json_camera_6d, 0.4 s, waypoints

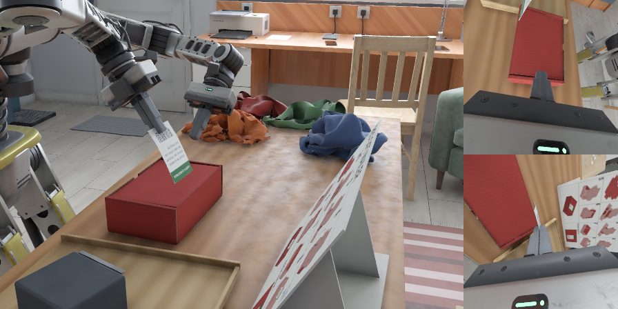R -144 -52 1042, 52 85 7, 76 -42 -50, 0. L -84 -48 1229, -36 88 -31, -89 -23 39, 0. Base. Camera 534, 1 -93 -35
{"right": {"position": [-0.144, -0.052, 1.042], "rotation": [0.394, -0.316, 0.863, 0.758, -0.419, -0.500], "gripper": 0.000}, "left": {"position": [-0.084, -0.048, 1.229], "rotation": [-0.268, -0.420, -0.867, -0.894, -0.228, 0.387], "gripper": 0.000}, "base": [0.000, 0.000, 0.000]}

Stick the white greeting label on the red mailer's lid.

{"right": {"position": [-0.134, -0.037, 1.084], "rotation": [0.352, -0.323, 0.878, 0.772, -0.431, -0.468], "gripper": 0.000}, "left": {"position": [-0.068, -0.029, 1.185], "rotation": [-0.355, -0.516, -0.779, -0.828, -0.214, 0.519], "gripper": 0.000}, "base": [0.000, 0.000, 0.000]}
